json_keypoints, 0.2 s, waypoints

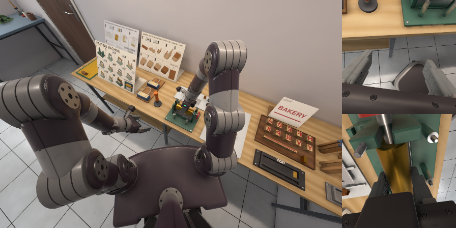R 418 -163 88, 10 14 -99, -79 62 1, 43. L 326 110 131, 36 -50 -79, -80 -60 1, 94. Base. Camera 8 -10 744, 50 -7 -86, -15 -99 0
{"right": {"points": [405.8, -180.3, 206.3, 442.5, -182.9, 87.8, 392.8, -143.7, 88.4]}, "left": {"points": [282.2, 170.0, 225.5, 280.2, 76.2, 131.4, 371.3, 144.7, 130.2]}, "base": [0.0, 0.0, 0.000]}

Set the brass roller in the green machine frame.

{"right": {"points": [405.4, -180.2, 193.5, 438.0, -180.0, 75.0, 396.3, -147.1, 75.4]}, "left": {"points": [282.3, 169.7, 225.4, 280.4, 76.0, 131.3, 371.5, 144.5, 130.2]}, "base": [0.1, 0.1, 0.000]}
